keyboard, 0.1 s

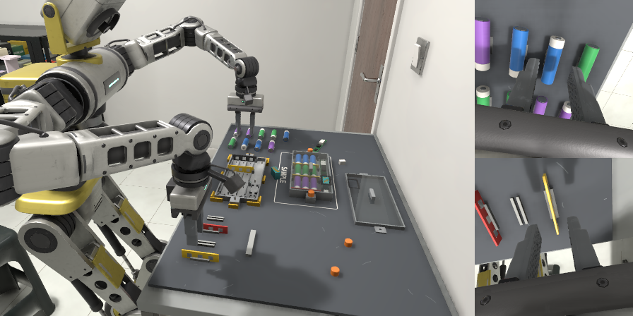R -77 439 539, 0 100 0, -17 0 -99, 30. L 31 445 1075, 0 100 0, -99 0 17, 32. Base. Camera 516, 1 45 89, 100 -1 0

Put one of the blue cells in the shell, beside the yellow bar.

L> f4 w2
